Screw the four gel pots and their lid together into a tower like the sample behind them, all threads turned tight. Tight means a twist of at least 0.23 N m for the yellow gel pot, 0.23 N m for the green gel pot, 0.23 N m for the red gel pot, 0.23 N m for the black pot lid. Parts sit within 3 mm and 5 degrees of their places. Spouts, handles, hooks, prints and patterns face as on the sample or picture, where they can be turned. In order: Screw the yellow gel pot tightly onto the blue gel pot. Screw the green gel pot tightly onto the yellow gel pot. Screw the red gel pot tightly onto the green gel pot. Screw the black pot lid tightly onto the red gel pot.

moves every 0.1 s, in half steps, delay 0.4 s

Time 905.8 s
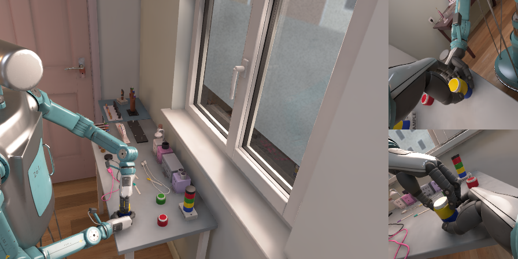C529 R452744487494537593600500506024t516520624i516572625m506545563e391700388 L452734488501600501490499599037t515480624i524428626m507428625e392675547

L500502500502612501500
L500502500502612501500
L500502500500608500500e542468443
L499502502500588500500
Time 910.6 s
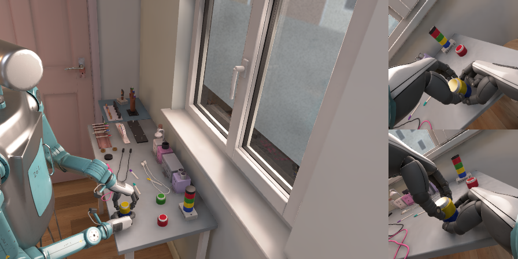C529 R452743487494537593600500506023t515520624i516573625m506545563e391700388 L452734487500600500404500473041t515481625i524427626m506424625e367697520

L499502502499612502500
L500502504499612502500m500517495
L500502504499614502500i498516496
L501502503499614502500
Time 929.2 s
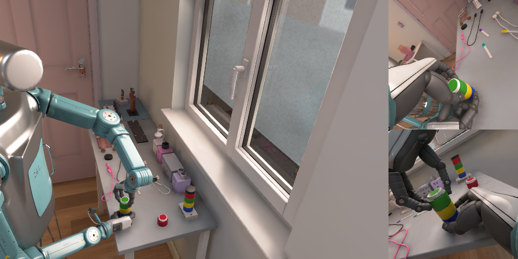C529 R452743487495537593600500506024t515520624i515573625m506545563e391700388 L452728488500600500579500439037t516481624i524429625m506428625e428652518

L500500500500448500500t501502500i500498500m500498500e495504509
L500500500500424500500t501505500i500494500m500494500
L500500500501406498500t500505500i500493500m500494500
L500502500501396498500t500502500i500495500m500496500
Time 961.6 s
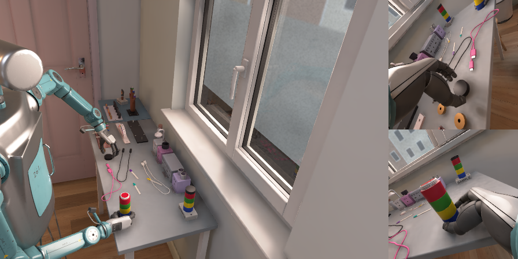C529 R452743487496537593600500504023t515520624i514573625m506545563e389700389 L410740590500600500406500535054t515488625i524419625m506419626e350638575

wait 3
L500504500
Rt500527492 L500506500
L500510500
L500508500
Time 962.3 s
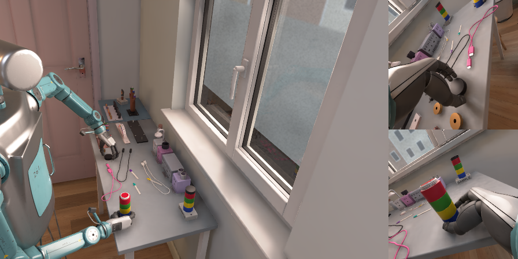C529 R452743487496537593600500504023t515520624i514573625m506545563e389700389 L410743590500600500406500535054t515488625i524419625m506419626e351641575

R500500500 L500500500t500499500
Li499499500m500499500
hold
Lm501498500
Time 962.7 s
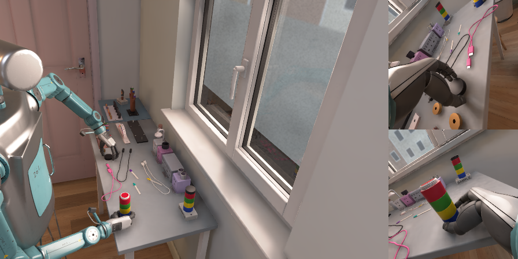C529 R452743487496537593600500504023t514520624i514573625m506545563e389700389 L410743590500600500406500535054t515488625i524420625m506420625e351641575

hold
Li501500500
Lt500497500i501503500m500503500
L498500499t500495500i500505500m499505500
L496500498i500505500
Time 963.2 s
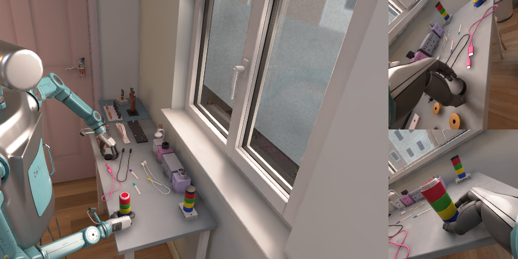C529 R452743487496537593600500504023t514520624i514573625m506545563e390700389 L410743590500600500406500535054t515488625i523419625m507419625e351641575

Lt500495500i500505500m500505500
L498500499t500496500i500505500m500505500
Lt500496500i500505500m500505500
Lt500501500i500501500m500505500
Lt500495499i500502500m500501500
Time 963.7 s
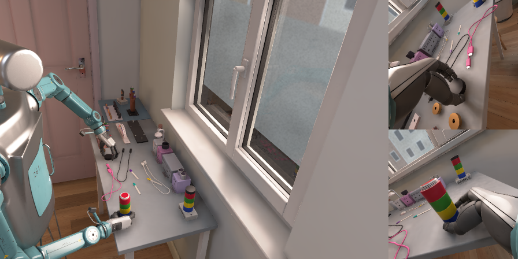C529 R452743487496537593600500504023t514520624i514573625m506545563e390700389 L410743589500600500406500535045t515484625i524423625m506423625e351641575

L500494500t501485497i499506498m500505498
L500476500t502476494i499511497m500508497
L501450498t502476494i499512497m500510496
L502418496500504500500m500511497
L507394486500508500500i498512498
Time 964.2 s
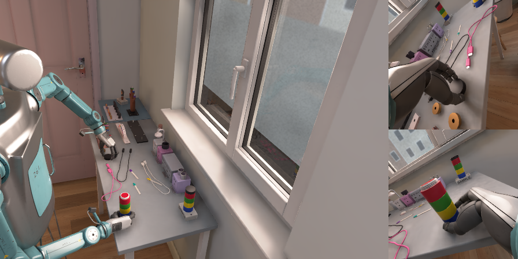C529 R452743487496537593600500504023t514520624i514573625m506545563e390700389 L409743589500600500406500535041t515483625i524427626m506427625e350641575

L519386460500510500500
L531398428500510500500
L543430398497510501500e497448496
L549462381497510501500e515476501
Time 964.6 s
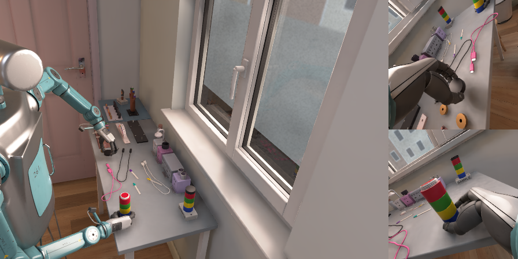C529 R452743487496537593600500504023t514520624i514573625m506545563e390700389 L409736589500600500407500536037t516480624i525427625m506427625e347633576

L551486378497510501500e522506505
L550494384498510499500e519534508
L550500384498510499500
L551500382498508499500
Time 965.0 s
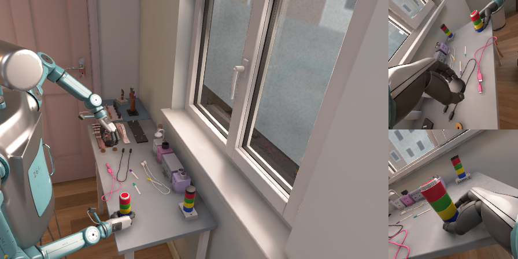C529 R452743487496537593600500504023t514520624i514573625m506545563e390700389 L415713575500600501410499543037t516480624i524427625m507427625e343617575

L554502381500508500500
L557500376501508498500
L558500373501508498500
Rt502527493 L558498370501510498500
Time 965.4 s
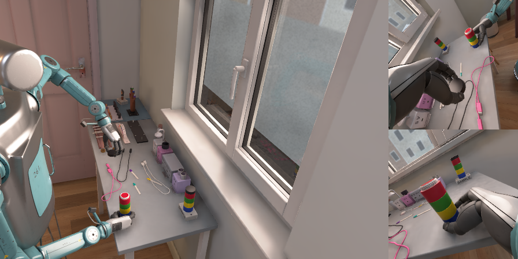C529 R452743487496537593600500504023t514520624i514573625m506545563e389700389 L426711550499600500413499550037t516480624i524427625m507427625e347624576

L555500371501510498500
L553502374500510500500
L547504389500508500500
L540504408498506499500
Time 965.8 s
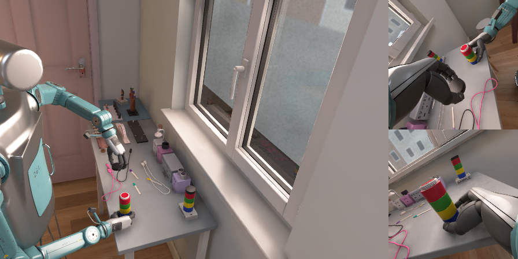C529 R452743487496537593600500504023t514520624i514573625m506545563e390700389 L437711524499600500416500555037t516480624i524427625m507427625e355653571

L527508433
L516512457
L508512477
hold
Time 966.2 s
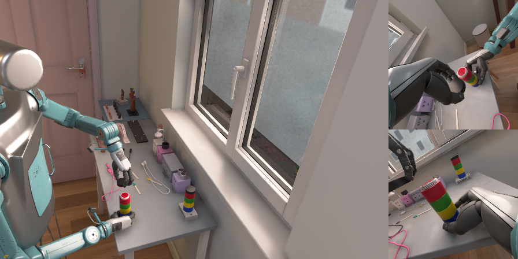C529 R452743487496538593600500504023t514520624i514573625m506545563e389700389 L447711501499600500420499560037t516480624i524427625m507427625e374673557

hold
hold
hold
hold
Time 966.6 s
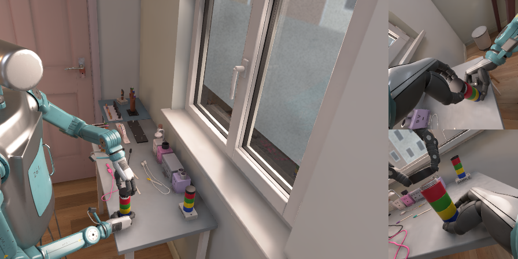C529 R452743487496538593600500504023t514520624i514573625m506545563e389700389 L452713488500600500421500561037t516480624i524427625m507427625e381679550

L500502500
L501508503
L500512504
L498512504
L499512502
L500510500
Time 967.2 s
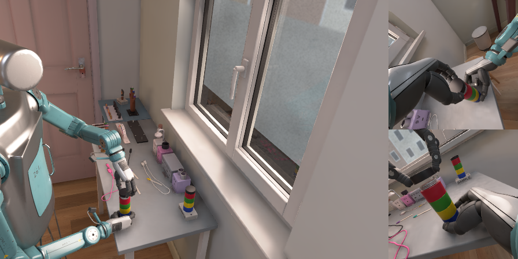C529 R452743487496537593600500504023t514520624i514573625m506545563e389700389 L452713488500600500421500561037t516480624i524427625m507427625e381679550

L500510500
L500508500
hold
L500500500
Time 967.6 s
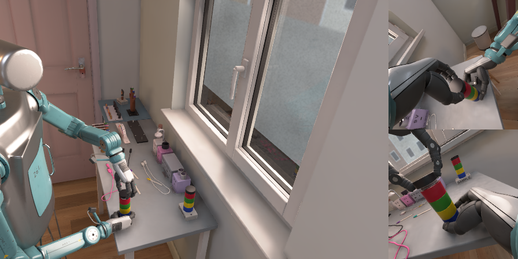C529 R452743487496537593600500504023t514520624i514573625m506545563e389700389 L452716488500600499421500561037t516480624i524427625m507427625e379679550

hold
hold
hold
hold
